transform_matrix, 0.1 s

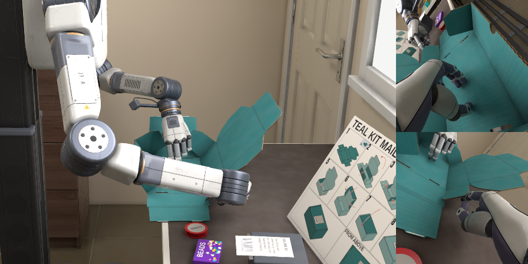R 441 -255 14, 6 36 -93, 17 91 37, 0, tips 33 78 94, 28 110 122, 5 40 64, -10 38 59, -22 37 54. L 322 26 18, 15 -2 -99, -9 100 -3, 39, tips 14 -20 124, 23 -74 126, 6 -74 125, -10 -41 63, -22 -40 57. Base. Camera 240 -1583 720, 9 93 -35, 100 -8 3
right matrix: -0.982 0.175 0.064 0.441 0.186 0.914 0.361 -0.255 0.004 0.367 -0.930 0.014; gripper: 0.000; thumb: 0.033 0.078 0.094; index: 0.028 0.110 0.122; middle: 0.005 0.040 0.064; ring: -0.010 0.038 0.059; little: -0.022 0.037 0.054
left matrix: -0.985 -0.090 0.146 0.322 -0.094 0.995 -0.019 0.026 -0.143 -0.033 -0.989 0.018; gripper: 0.039; thumb: 0.014 -0.020 0.124; index: 0.023 -0.074 0.126; middle: 0.006 -0.074 0.125; ring: -0.010 -0.041 0.063; little: -0.022 -0.040 0.057
base: 0.000 0.000 0.000

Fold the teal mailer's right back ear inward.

right matrix: -0.983 0.172 0.059 0.418 0.182 0.923 0.338 -0.248 0.004 0.343 -0.939 0.029; index: 0.029 0.110 0.121; middle: 0.005 0.040 0.065; ring: -0.009 0.038 0.059
left matrix: -0.986 -0.086 0.140 0.322 -0.090 0.996 -0.026 0.028 -0.137 -0.038 -0.990 0.006; gripper: 0.037; thumb: 0.015 -0.021 0.125; index: 0.023 -0.073 0.126; middle: 0.006 -0.074 0.126; little: -0.021 -0.040 0.057
